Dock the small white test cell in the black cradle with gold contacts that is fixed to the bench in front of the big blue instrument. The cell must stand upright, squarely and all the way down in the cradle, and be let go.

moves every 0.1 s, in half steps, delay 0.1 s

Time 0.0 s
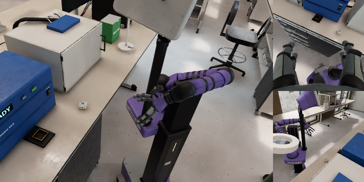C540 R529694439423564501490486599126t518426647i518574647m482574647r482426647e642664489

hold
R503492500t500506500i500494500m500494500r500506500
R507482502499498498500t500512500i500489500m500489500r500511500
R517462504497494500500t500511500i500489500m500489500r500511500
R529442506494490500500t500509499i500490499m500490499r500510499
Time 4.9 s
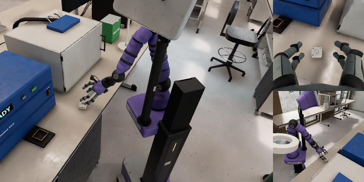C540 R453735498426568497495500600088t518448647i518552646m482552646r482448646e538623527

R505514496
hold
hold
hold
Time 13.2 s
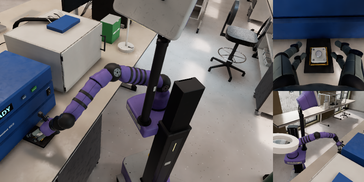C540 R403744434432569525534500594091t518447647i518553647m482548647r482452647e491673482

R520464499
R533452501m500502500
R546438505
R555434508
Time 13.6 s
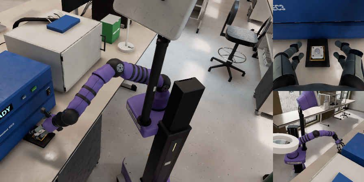C540 R408735434432569525534500594091t518447647i518553647m482554647r482446647e494667484

R560440511500502500500
R556450512
R546460510
R535472510
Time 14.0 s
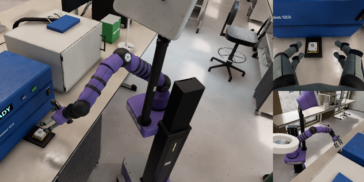C540 R421723436431568525534500594091t518447647i518553647m482554647r482446647e501654489

R522482504
R513490502
hold
hold
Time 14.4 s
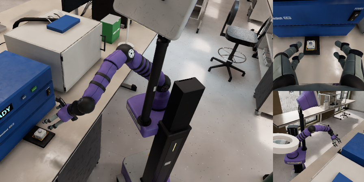C540 R425719438432569525535500594091t518447647i518553647m482554647r482446647e505649491

hold
hold
hold
hold
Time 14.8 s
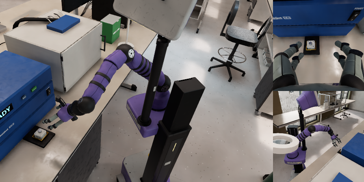C540 R425719438432569525535500594091t518447647i518553647m482554647r482446647e505649491

hold
hold
hold
hold
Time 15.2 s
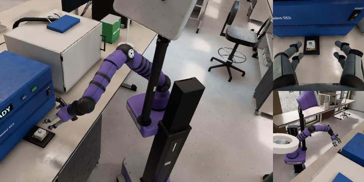C540 R425719438432569525535500594091t518447647i518553647m482554647r482446647e504649491

done
